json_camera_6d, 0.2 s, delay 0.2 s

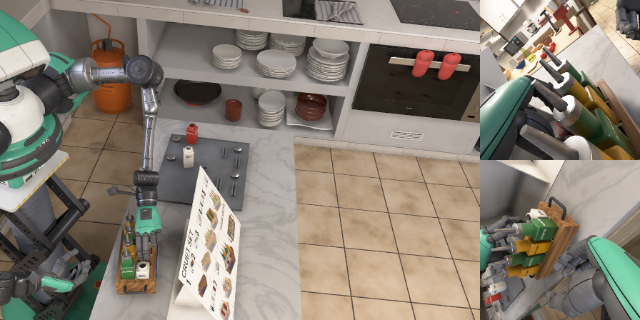R -454 280 1286, 30 -55 78, 56 76 33, 30, tips 15 24 125, 21 70 125, 4 69 125, -12 70 122, -28 72 109. L -289 277 1371, 0 93 36, -15 -36 92, 41, tips 14 -18 124, 24 -74 126, 7 -74 126, -10 -41 59, -21 -39 53. Base. Camera 1232, 9 -75 -66
{"right": {"position": [-0.454, 0.280, 1.286], "rotation": [0.773, -0.341, -0.535, 0.561, 0.761, 0.325], "gripper": 0.030, "thumb": [0.015, 0.024, 0.125], "index": [0.021, 0.070, 0.125], "middle": [0.004, 0.069, 0.125], "ring": [-0.012, 0.070, 0.122], "little": [-0.028, 0.072, 0.109]}, "left": {"position": [-0.289, 0.277, 1.371], "rotation": [-0.989, 0.056, -0.138, -0.149, -0.356, 0.922], "gripper": 0.041, "thumb": [0.014, -0.018, 0.124], "index": [0.024, -0.074, 0.126], "middle": [0.007, -0.074, 0.126], "ring": [-0.010, -0.041, 0.059], "little": [-0.021, -0.039, 0.053]}, "base": [0.000, 0.000, 0.000]}

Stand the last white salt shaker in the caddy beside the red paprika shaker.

{"right": {"position": [-0.454, 0.280, 1.286], "rotation": [0.773, -0.341, -0.535, 0.561, 0.761, 0.325], "gripper": 0.030, "thumb": [0.015, 0.024, 0.124], "index": [0.021, 0.070, 0.125], "middle": [0.004, 0.069, 0.125], "ring": [-0.012, 0.070, 0.122], "little": [-0.028, 0.071, 0.109]}, "left": {"position": [-0.274, 0.204, 1.382], "rotation": [-0.987, 0.061, -0.149, -0.161, -0.359, 0.919], "gripper": 0.046, "thumb": [0.015, -0.016, 0.124], "index": [0.024, -0.077, 0.126], "middle": [0.007, -0.077, 0.126], "ring": [-0.010, -0.041, 0.064], "little": [-0.021, -0.039, 0.057]}, "base": [0.000, 0.000, 0.000]}
